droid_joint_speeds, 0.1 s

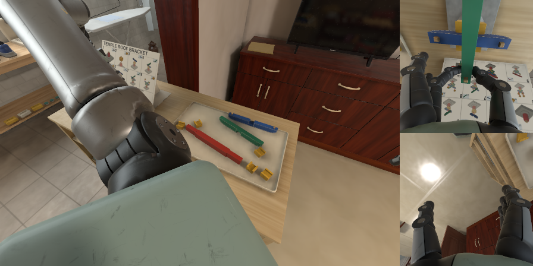R joints 132 -3 -127 69 -71 52 66, 591 -12 294, 0 0 -100, 0 100 0, 126, tips 0 -75 145, 23 74 147, 0 74 147, -23 74 147. L joints 35 128 -92 59 -49 55 -9, -10 864 201, 14 5 -99, -59 81 -4, 13, tips 0 17 144, 23 -77 145, 0 -14 145, -23 -78 145. Torso joints 674. Base. Head 65 48. Camera 86 75 599, 28 60 -75, 91 -42 0

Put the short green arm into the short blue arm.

[0.00, 0.00, 0.01, 0.01, 0.00, -0.01, 0.01, 0.00, 0.000, 0.000, 0.000, 0.000, 0.000, 0.000, 0.000, 0.000, 0.000, 0.000, 0.000, 0.000, 0.19, 0.03, -0.06, 0.04, 0.04, -0.06, 0.00, 1.00, 0.000, 0.000, 0.000, 0.000, 0.000, 0.000, 0.000, 0.000, 0.000, 0.000, 0.000, 0.000, 0.000, 0.000, 0.000, 0.00, 0.00, 0.00]
